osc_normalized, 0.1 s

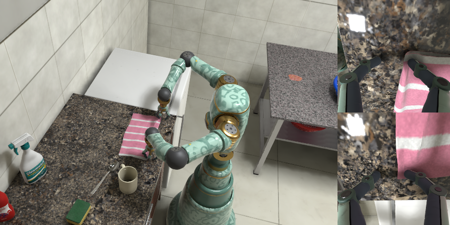R 343 -118 10, 0 0 -100, 100 -6 0, 27, tips 0 -21 96, 0 17 95. L 359 161 11, 0 0 -100, 100 -5 0, 31, tips 0 22 96, 0 -20 96. Camera 244 1112 1272, 4 -71 -70, -99 -13 8

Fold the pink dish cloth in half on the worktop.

[-0.003, -0.001, 0.008, 0.000, 0.000, 0.000, 0.09, 0.000, 0.000, 0.000, 0.000, 0.006, 0.001, 0.000, -0.002, 0.010, 0.000, 0.000, 0.000, 0.13, 0.000, 0.000, 0.000, 0.000, 0.000, 0.000]
